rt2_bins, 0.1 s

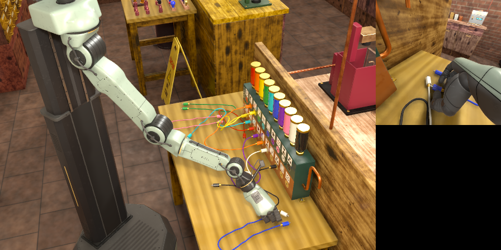R 789 213 8, 23 37 -90, 85 -52 0, 13, tips 22 34 129, 23 79 130, 8 53 90, -14 48 80. Base. Camera 1251 -811 1331, -52 60 -61, 78 62 -6

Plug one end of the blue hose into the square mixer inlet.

0 128 128 125 128 128 128 239 128 130 128 128 126 128 128 128 128 128 128 128 128 128 128
